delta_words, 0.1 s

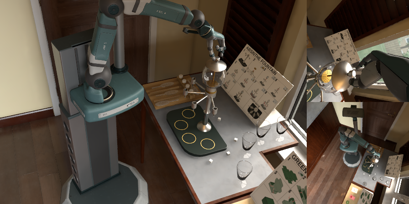R 327 927 1342, 22 94 -27, 79 -1 62, 20, tips 15 22 125, 16 71 126, 7 43 73. Base. Camera 1415, 2 67 74, 100 -4 0

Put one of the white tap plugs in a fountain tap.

R up 21 away 3 tipaway 0 close 1t500500500i500501500m500500501
